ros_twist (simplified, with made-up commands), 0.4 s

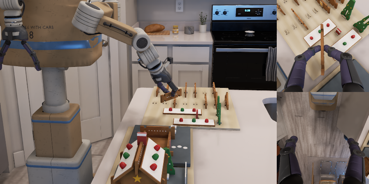R 347 8 290, 0 0 -100, 0 100 0, 126, tips 0 -74 146, 0 74 147. L 117 548 127, -48 35 -81, 61 79 -2, 2, tips 0 8 146, 0 -10 146. Base. Camera 1588 616 604, -94 -13 -30, -13 99 -2

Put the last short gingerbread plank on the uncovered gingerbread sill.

right_twist: {linear: {x: 0.000, y: 0.000, z: 0.000}, angular: {x: 0.00, y: 0.00, z: 0.00}}
right_gripper: {position: 0.126}
right_thumb: {thumb_x: 0.000, thumb_y: 0.000, thumb_z: 0.000}
right_index: {index_x: 0.000, index_y: 0.000, index_z: 0.000}
left_twist: {linear: {x: 0.315, y: 0.030, z: 0.005}, angular: {x: -0.01, y: 0.00, z: -0.80}}
left_gripper: {position: 0.000}
left_thumb: {thumb_x: 0.000, thumb_y: 0.000, thumb_z: 0.000}
left_index: {index_x: 0.000, index_y: 0.000, index_z: 0.000}
cmd_vel: {linear: {x: 0.000, y: 0.000}, angular: {z: 0.000}}
